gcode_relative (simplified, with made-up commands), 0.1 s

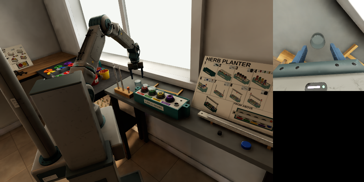R 521 -372 75, 0 1 -100, -27 -96 0, 68. Base. Camera -617 -125 624, 85 -17 -50, -27 -95 -14

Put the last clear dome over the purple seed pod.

G91 G1 X0.5 Y0.1 Z-4.3
